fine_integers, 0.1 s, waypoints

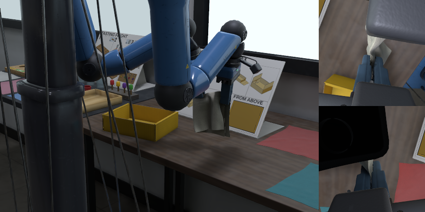R 423 -161 181, 12 14 -98, 95 28 16, 6. L 396 -75 190, 20 -16 -97, -95 -28 -15, 8. Base. Camera -687 -894 553, 70 65 -29, 68 -73 1
42280,-16115,18119,18493,25077,2936,613,39618,-7527,18996,24725,-18844,4076,775,0,0,0

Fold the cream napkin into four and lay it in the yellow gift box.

42197,-15823,17987,19423,24549,3221,518,40092,-7144,19076,24272,-19654,3714,464,7,-44,-2
